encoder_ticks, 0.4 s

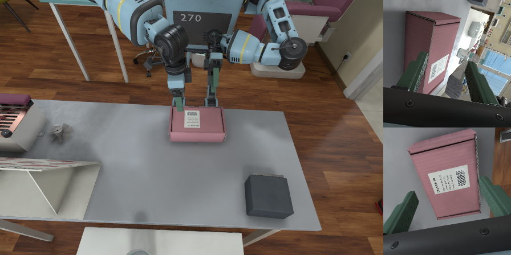R joints 134 18 -114 81 115 -71 -37, 562 -73 196, 0 11 -99, -100 -4 -1, 88. L joints 95 21 -104 134 1 -113 14, 438 59 145, 90 2 -44, 44 1 90, 55. Torso joints 421. Base. Camera 1061 -42 693, -60 2 -80, -3 100 4
3572,2254,748,2965,3354,1244,1625,88,3132,2286,867,3571,2065,762,2210,55,421,0,0,2048

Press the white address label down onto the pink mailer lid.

done
